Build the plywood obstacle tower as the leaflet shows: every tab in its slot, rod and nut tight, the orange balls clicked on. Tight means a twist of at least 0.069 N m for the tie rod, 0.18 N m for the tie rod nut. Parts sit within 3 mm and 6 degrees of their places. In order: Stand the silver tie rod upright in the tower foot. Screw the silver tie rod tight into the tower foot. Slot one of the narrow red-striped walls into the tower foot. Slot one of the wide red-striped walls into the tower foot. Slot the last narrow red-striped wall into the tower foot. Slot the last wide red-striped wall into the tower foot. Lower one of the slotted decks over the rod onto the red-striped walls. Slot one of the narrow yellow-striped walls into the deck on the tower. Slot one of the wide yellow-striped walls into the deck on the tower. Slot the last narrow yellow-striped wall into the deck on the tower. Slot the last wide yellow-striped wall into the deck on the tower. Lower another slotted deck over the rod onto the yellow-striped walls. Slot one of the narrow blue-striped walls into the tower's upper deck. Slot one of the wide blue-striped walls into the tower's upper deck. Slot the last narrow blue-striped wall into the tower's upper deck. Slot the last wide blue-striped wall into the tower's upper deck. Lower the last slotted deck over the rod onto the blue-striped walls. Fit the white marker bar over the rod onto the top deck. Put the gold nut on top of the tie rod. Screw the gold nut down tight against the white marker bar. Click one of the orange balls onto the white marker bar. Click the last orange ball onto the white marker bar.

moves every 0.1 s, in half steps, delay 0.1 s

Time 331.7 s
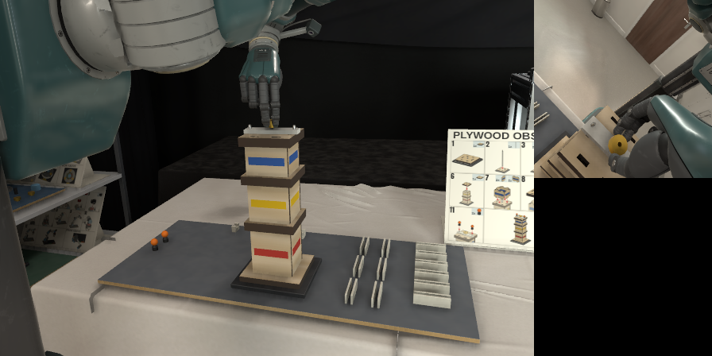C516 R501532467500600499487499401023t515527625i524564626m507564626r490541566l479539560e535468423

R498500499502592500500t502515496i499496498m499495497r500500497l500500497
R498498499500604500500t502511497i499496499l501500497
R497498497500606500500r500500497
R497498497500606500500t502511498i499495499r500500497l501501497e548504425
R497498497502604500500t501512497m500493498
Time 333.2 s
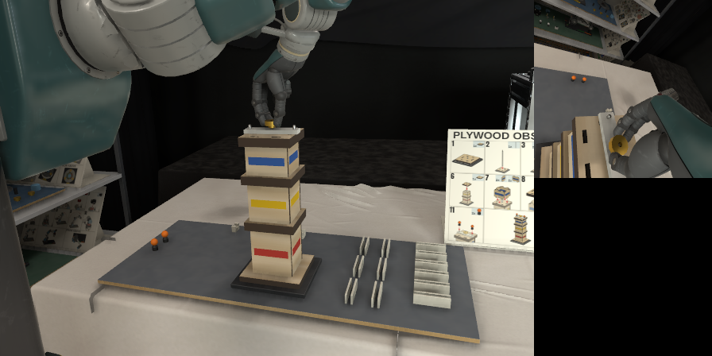C516 R501533467500600499449500586020t515529624i524563625m506564625r490542557l478541551e552454380

R497500497498562499500e507518504
R498500499500570500500t503512497i499495499m500493498r500501499e512538516
R498500499502578500500t503514496i499494498m500492497e511546530
R498500499500590498500e500532553
R498500500500600498500
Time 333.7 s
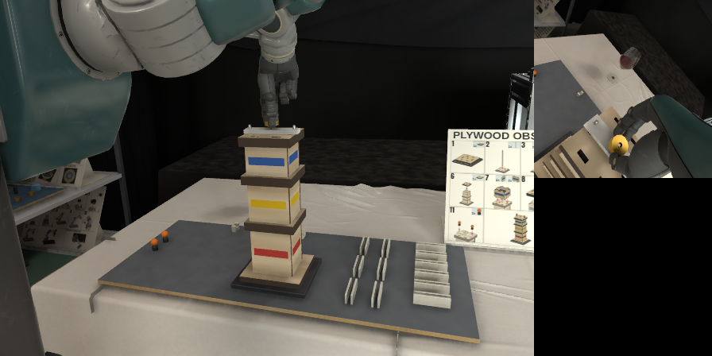C516 R501532467499600500513500599020t515529624i524563625m507565626r490543556l478542550e552458387

R496500501500606498500
R496498499500608498500e445470597
R498498499498608499500
R498500499498604499500e442484584
R498498499498572499500
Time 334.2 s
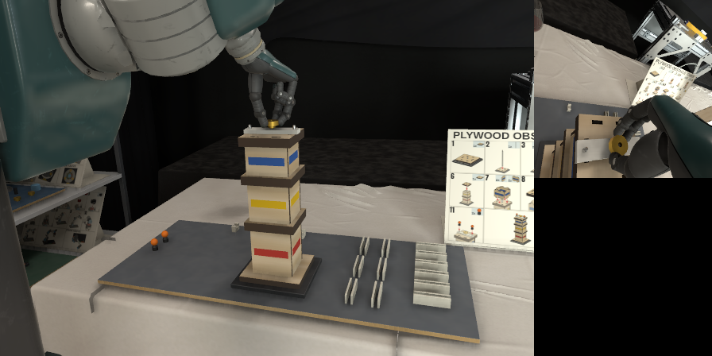C516 R501533467499600501583500556020t515529624i524563625m507564625r490543556l478542550e542454406

R497498497498534499500
hold
Rt503512497i499495499
Rt502508498i500497499m499495498
R496498499500494500500t500504499i500499499m500498499
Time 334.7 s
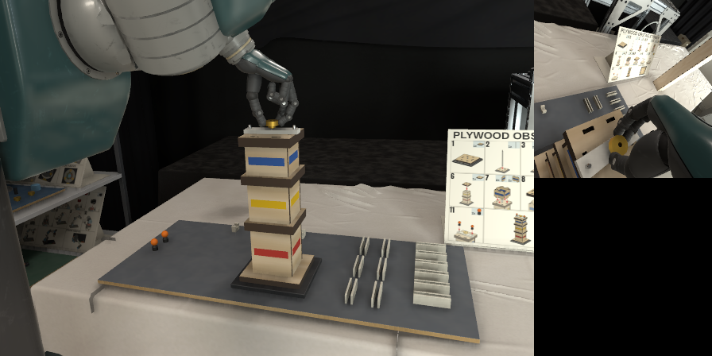C516 R501533467500600500596500527020t515529624i524563625m507564625r490543556l478542550e537453413

R498498499500486500500t499500500i500500499m500501500
R498498499500456500500t499499500i500501500
R498500499500418500500t500498500i500502500m500502500e548510435
R499500496500396500500t500498500i500503501m500502500
R499498496500390500500t500496500i500504501m500504500e564532399
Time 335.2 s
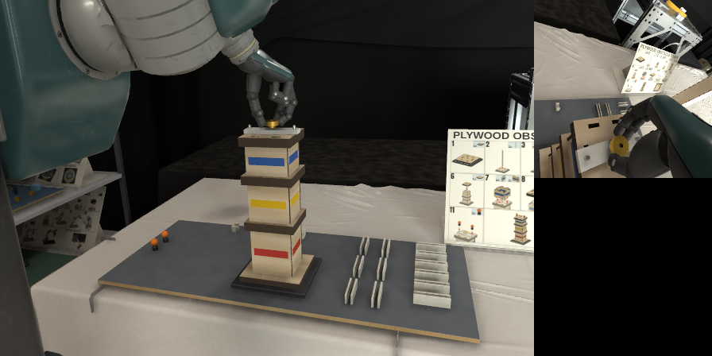C516 R500533468500600499583500555024t515527625i524565625m507566626r490543556l478542550e542454407

R497500497500392500500i500503500
R496500499502394500500t500498500r500499502l500499501e545538405
R496498499502404501500i500501500r500498506l501498505
R498498499500416502500r500498505l500498504
R498498499500422502500i500501500r500497505l501499506
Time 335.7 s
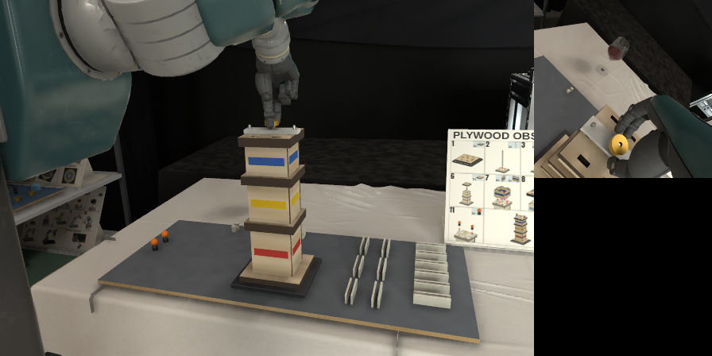C516 R501533467501600499505501600031t515523625i524569625m507570626r490542558l478541552e554462384

R498498500500426502500r500498503
R498498500502428501500r500499503l501500504e514546489
R498500500502428501500l500500502e515564501
R500500498500424500500r500501502e511570514
R498500499500416500500l500500501e504568534
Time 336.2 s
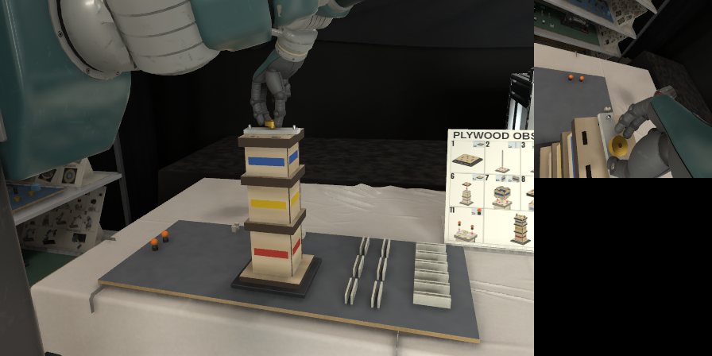C516 R501533467500600499442501581032t515523625i524570625m507570626r490539564l479539559e558471379

R496500499500408500500
R496500499500398500500r500501501
R496498499500392500500
R496498499500388500500r500500501
R498500499500388500500e460504594
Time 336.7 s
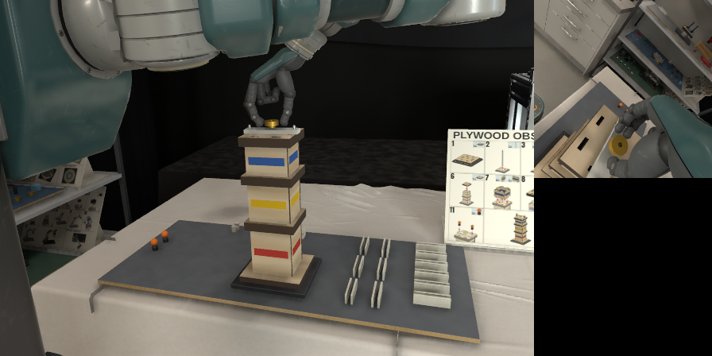C516 R501532467500600500400500500032t515523625i524570625m507570626r490540566l478539560e554483398

R498500499500388500500e455492589
R498498499500388498500e449488588
R498498499500388498500e447488580
R498500500500388498500e446472568
R498500500501388496500e444442558
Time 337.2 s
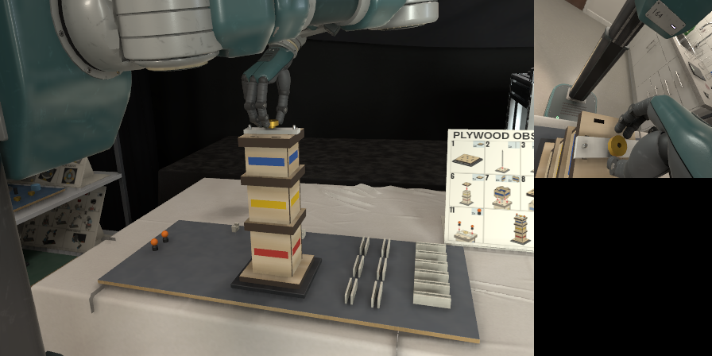C516 R500533467499600500438499422032t515523625i524570625m507570626r490540566l478539560e545481415

R498498499501398496500e447424543
R500496498501438496500
R500498498500478498500e485476508
hold
hold
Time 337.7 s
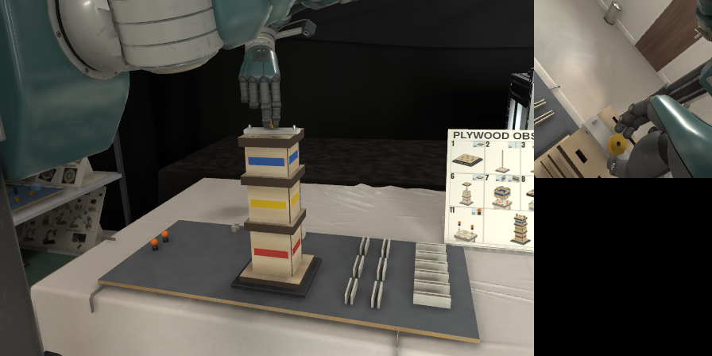C516 R500533467499600500501500400032t515523625i524570625m507570626r490540566l478539560e535469424

R496500499501502498500t500504500i500497501m500496500
R496498499501504498500t500506500i500496501m500494500
R498498499500510500500t500506500i500495500
R500498498500518500500t500505500i500493500m500494500
R500500498500532500500t500500499i500493500m500499500
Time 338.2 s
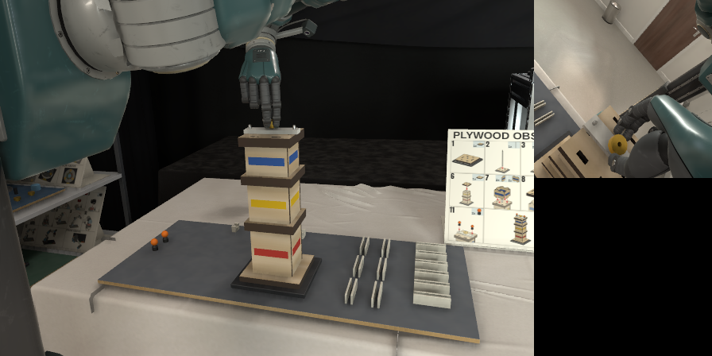C516 R501532467500600500497500400023t515528625i524566626m507565626r490540566l478539560e535469423

R498500499500546500500t501505499i499497499m500498499r500500499
R498500499500570500500t502511497i499496498m499496498r500500497l501500498e525506474
R498500499500592500500t503517496i498494497m499493497
R500498498500604500500r500500497l501500497e544504444
R499498496500606500500i499492498m500493497r500500497
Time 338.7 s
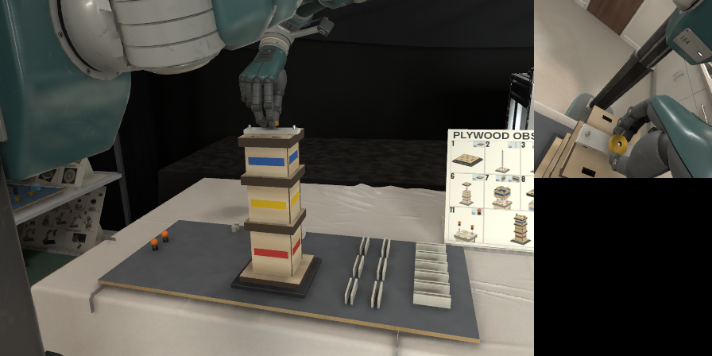C516 R501533467500600500448500414020t514529624i524564626m506564625r490540564l479539558e541470418

R497498497500606500500r500500497l500500498e548498423
R497498497500606500500r500500497l500500498
R497498497502606500500e539492413
R497500497502606500500r500501497l500501498
R497500497502606500500e525482414
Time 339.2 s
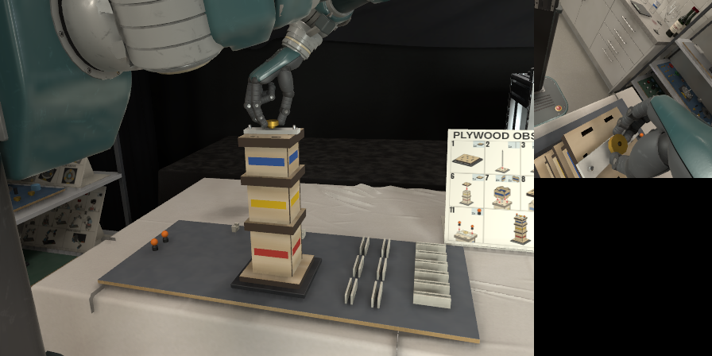C516 R501533467501600499400501492019t514530624i525564626m506564625r490540560l479540555e552470398

R495500497502604500500r500501497l500501498
R495498497502592501500
R495498497502580501500t504515496r500501498l500501498e496458458
R496498499500574500500
R493498497500566498500
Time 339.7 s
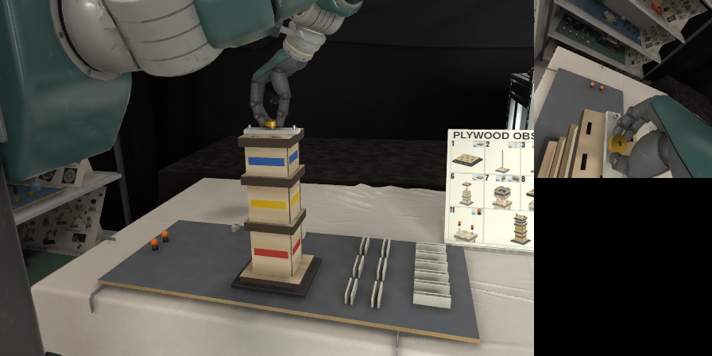C516 R501533467500600499429500571019t514530624i525564626m506564625r490541557l478541552e555462381

R493500497502560500500i498491497r499502499e483456496
R495500497501558498500e494486499
R495500497500564498500e507518504
R496500499500572498500e512540518
R496500499501580498500e512548532
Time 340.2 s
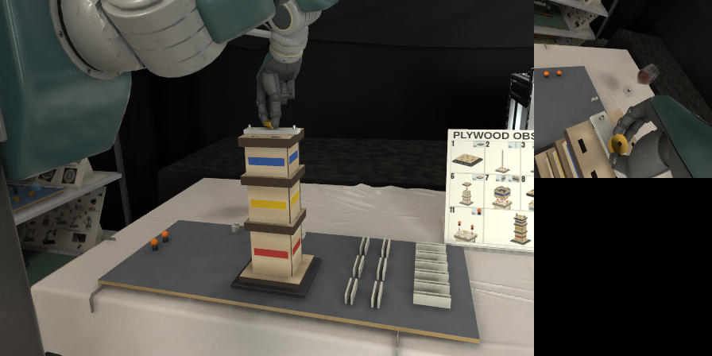C516 R501533467500600499479501598019t514530624i524564626m506563625r490543556l478542551e552455381

R496498499501592498500e501538555
R496498499500600498500
R494498501500604498500
R496498501500606498500e445474599
R496498501501606498500
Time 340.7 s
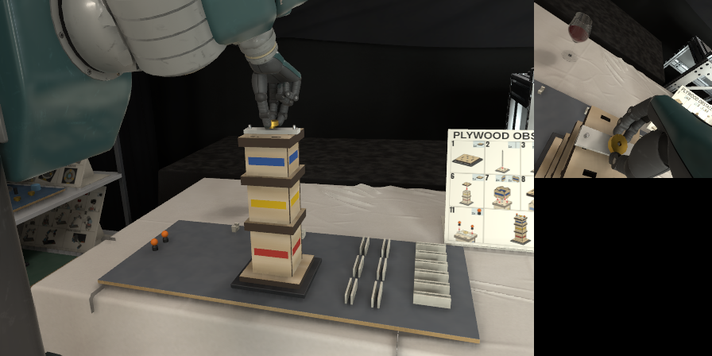C516 R501533467499600499557501582019t515529625i524564626m506563625r490543556l478542551e549459397

R496498501499602496500e438478585
R496498499499568496500
R496498499499528496500
R498498499500506498500
hold
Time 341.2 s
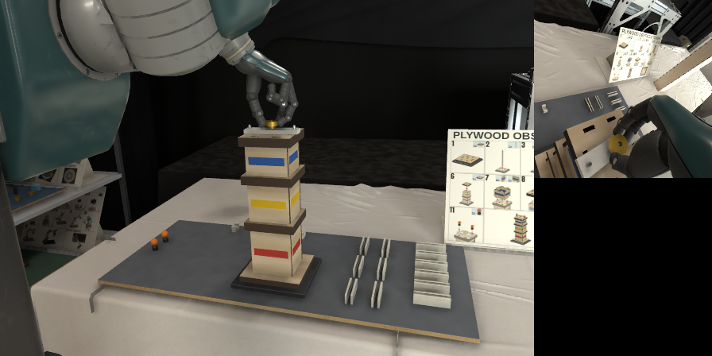C516 R500533467500600500596500527019t514529624i524564625m506563625r490543556l478542551e538455413

Rt503512496i499493498m500495498
R498498500500494500500t501505499i499497499m500498499
R498498500500484500500t500499500i500501500m500501500e507496488
R498498499500452500500t500499500
R498498499500414500500t500499500i500502500m500502500e548508431
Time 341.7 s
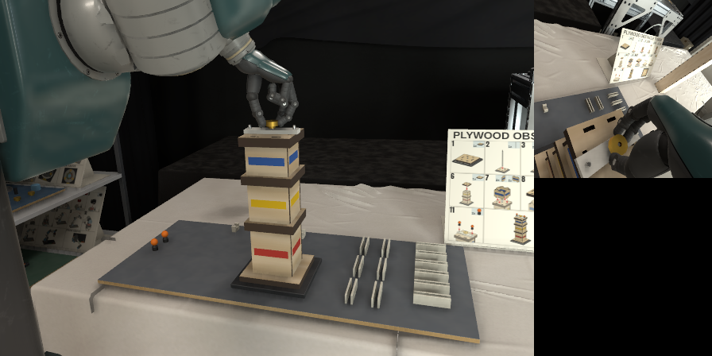C516 R501533467500600500595500531021t515528625i524565626m506564625r490543556l478542551e538455412

R497500497500394500500t500498500i500502500m500502500
R497498497502390500500t500495500i500505500m500505500r500499501l500500501e562530397
R498500499500392500500i500504500r500498504l501498503
R496498499500396502500t500498500m500503500l500499503e544536406
R498500499500406502500r500499507l501498505
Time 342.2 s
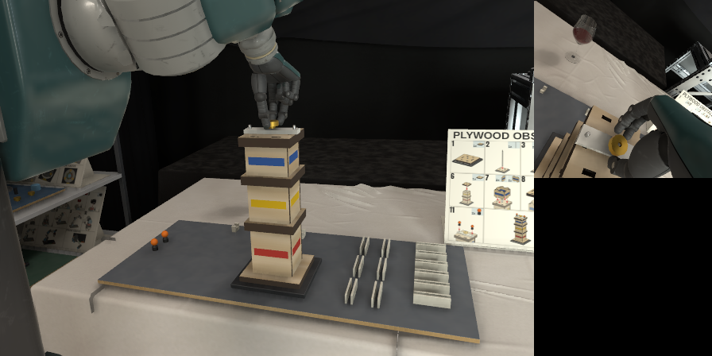C516 R501533467500600499537501593031t514523625i524569626m506569625r490542557l478541552e551460391

R498498499502414501500t501501500r500499505l500500503
R498500499502420501500r500500504l500500503
R498498500500424502500r500500502l500500502
R498498500500426502500r500500502e511540493
R498498500500426500500e512556505
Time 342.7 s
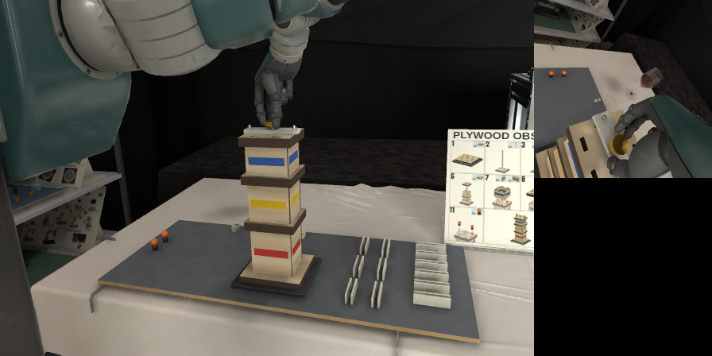C516 R501533467500600499462501592031t515524625i524570626m506570625r490541564l478540558e557466379

R498500499500420500500l501500501e510570518
R498500499500412500500r500500501e503572538
R498500499500404500500
R498500499500396500500l500499501
R496498499500392502500
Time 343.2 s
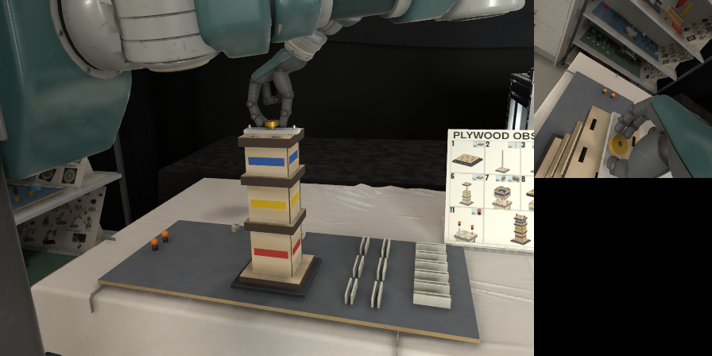C516 R501533467501600499409501542031t515524625i524570626m506570625r490540566l479540559e558481386

R496500499500388500500
R496500499500388500500e457502596
R496500499500388498500e452488592
R498498499500388498500e449484582
R498498500501388498500e447480578
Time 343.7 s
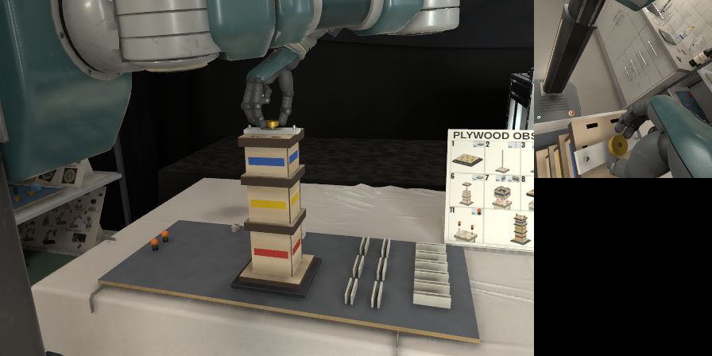C516 R501533467499600500415499447031t515524625i524570626m506570625r490540566l478539560e549484408

R498500500501388496500e445452564
R498498499501388496500e441422555
R500498498499408496500e449424537
R500496498499450496500
hold
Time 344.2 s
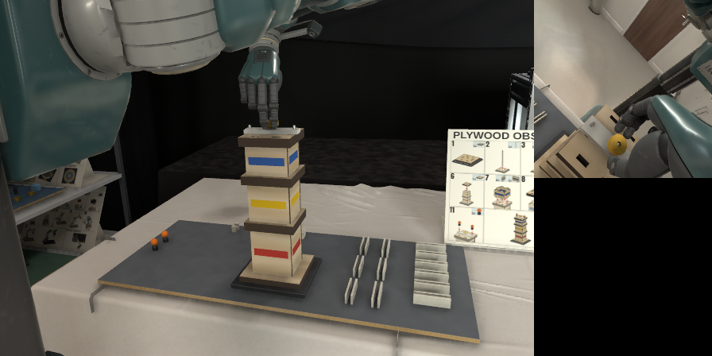C516 R500533467499600500495500400031t515524625i524570626m506570625r490540566l478539560e536471423

hold
hold
hold
hold
hold
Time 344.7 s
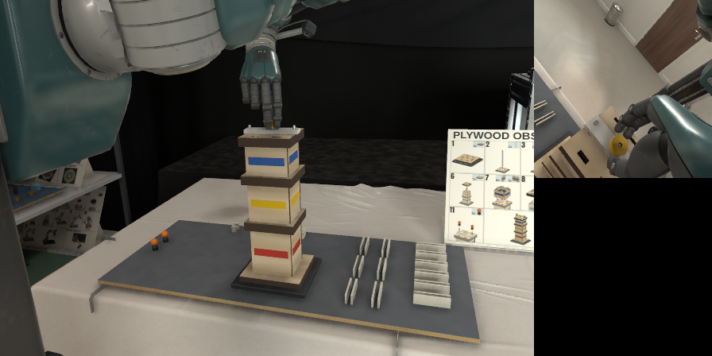C516 R501533467500600499501499400031t515524625i524570626m506570625r490540566l478539560e535469424

hold
R496500499500502500500t500503500i500497500m500498500
R496500499500506500500t500506500i500494500m500495500
R498498499500510500500
R498498499500518500500t500505500i500494500m500495500
R498498499500530500500t500500499i500499500m500495500e508500492
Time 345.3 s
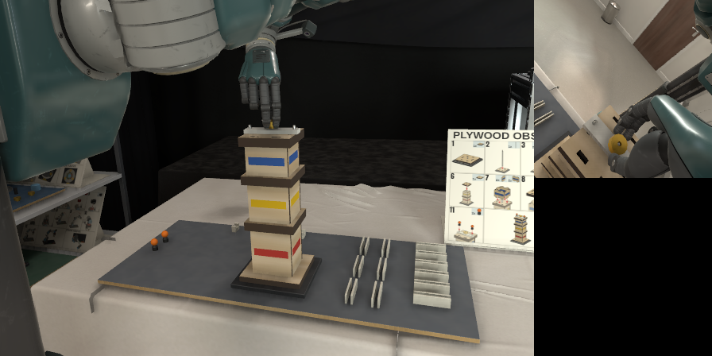C516 R501533467500600499497499400023t515528625i524566626m506566625r490540566l478539560e535469424

R498500499500546500500t500504499i499497499m500498499
R498500499502570500500t501510497i499495498m500497498r500500498l501501498e526502471
R498500499502592500500t501512497i499494498m500497498r500500497
R498498499500604500500l501501497e544504444
R499498496500606500500t503512497i498493498m500497499r500500497l501500497
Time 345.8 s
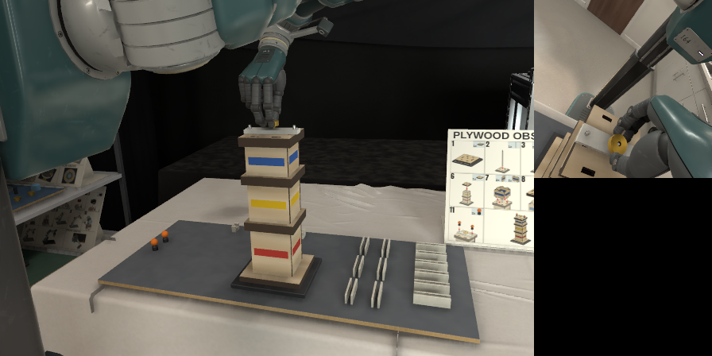C516 R500533467501600500449500414020t514530624i524565625m506564625r490540565l479539558e540470418

R497498497500606500500t504513497i498492498m500496499r500500497e548500423
R497498497500606502500r500500497l500500498
R497498497502606501500r500500497l500500498e541490410
R497498497502606500500t505514496m500496498l500500498
R495500495500604500500r500501497l500501498
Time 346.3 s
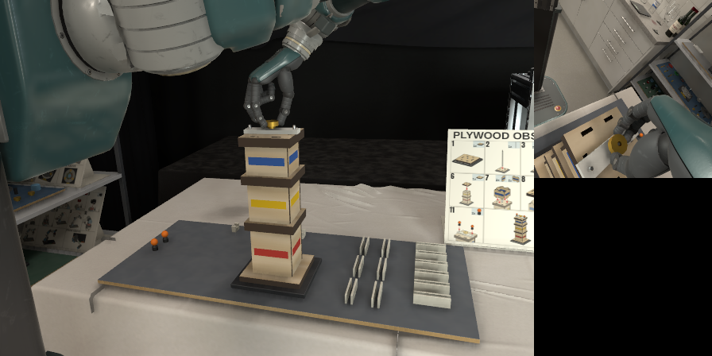C516 R501533467500600499400500492019t513530624i524565626m506563625r490540560l479540555e552469398

R495500497500600500500e521498425
R495498497502590500500
R493498497502580500500i499491497r500501498l500501498
R493498497502574500500e493456471
R493498497502568500500e490458482
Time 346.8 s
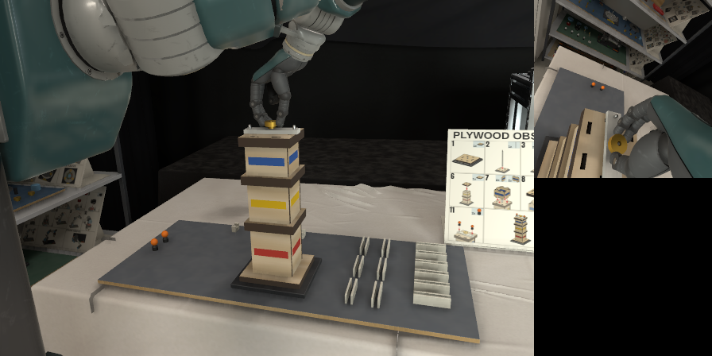C516 R501533467500600499428501570019t514530624i524565626m506563624r490541557l478541552e556465381

R493498496500564500500r499501499e494480491
R493500496500564498500e504512499
R493500497500570498500e510530508
R493498497501578498500e508542525
R494498499501586498500t507514496r500501500e498528546
